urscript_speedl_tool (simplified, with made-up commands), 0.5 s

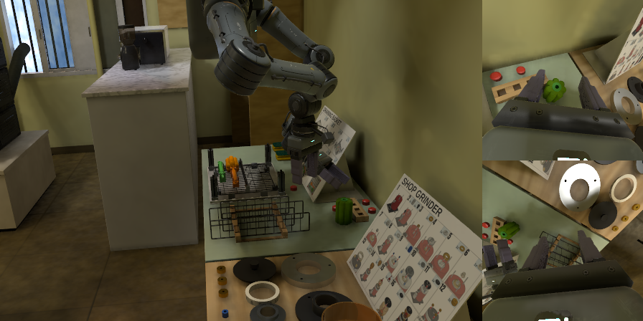R 157 492 1217, 0 100 0, -70 0 -71, 58. L 301 597 1414, 68 53 -51, -51 -16 -85, 67. Base. Camera 742, -2 34 94, 100 4 0

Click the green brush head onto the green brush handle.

right: speedl(in_tool([0.000, 0.000, 0.000, 0.00, 0.00, 0.00]), a=5)
right: rq_move(98)
left: speedl(in_tool([-0.021, 0.000, 0.039, -0.11, 0.29, 0.37]), a=5)
left: rq_move(74)
set_base([0.000, 0.000, 0.000])
